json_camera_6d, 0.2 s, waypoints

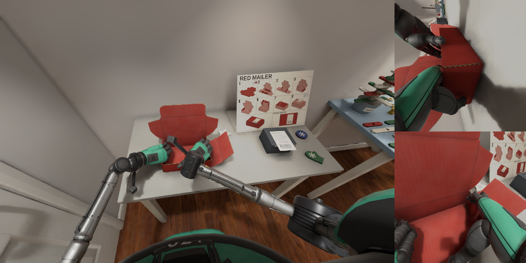R -28 102 646, -35 38 86, 64 -58 51, 96, tips 15 -36 106, 21 130 107, 5 130 108, -12 131 104, -31 125 83. L -159 97 676, -1 -15 99, -100 8 0, 6, tips 13 -37 124, 21 -58 125, 4 -58 125, -13 -58 122, -28 -59 110. Base. Head -8 46. Camera 606, 1 -66 -75
{"right": {"position": [-0.028, 0.102, 0.646], "rotation": [-0.688, -0.725, 0.042, 0.638, -0.577, 0.510], "gripper": 0.096, "thumb": [0.015, -0.036, 0.106], "index": [0.021, 0.130, 0.107], "middle": [0.005, 0.130, 0.108], "ring": [-0.012, 0.131, 0.104], "little": [-0.031, 0.125, 0.083]}, "left": {"position": [-0.159, 0.097, 0.676], "rotation": [0.084, 0.986, 0.147, -0.996, 0.084, 0.005], "gripper": 0.006, "thumb": [0.013, -0.037, 0.124], "index": [0.021, -0.058, 0.125], "middle": [0.004, -0.058, 0.125], "ring": [-0.013, -0.058, 0.122], "little": [-0.028, -0.059, 0.110]}, "base": [0.000, 0.000, 0.000], "head": [-0.140, 0.802]}

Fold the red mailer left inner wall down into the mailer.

{"right": {"position": [-0.026, 0.103, 0.650], "rotation": [-0.676, -0.735, 0.049, 0.648, -0.562, 0.515], "gripper": 0.096, "thumb": [0.015, -0.036, 0.106], "index": [0.021, 0.130, 0.106], "middle": [-0.021, 0.150, 0.089], "ring": [0.004, 0.108, 0.113], "little": [-0.030, 0.125, 0.083]}, "left": {"position": [-0.160, 0.100, 0.679], "rotation": [0.094, 0.983, 0.158, -0.995, 0.100, -0.028], "gripper": 0.000, "thumb": [0.013, -0.045, 0.121], "index": [0.021, -0.056, 0.124], "middle": [0.004, -0.055, 0.124], "ring": [-0.012, -0.056, 0.121], "little": [-0.027, -0.056, 0.108]}, "base": [0.000, 0.000, 0.000], "head": [-0.139, 0.802]}
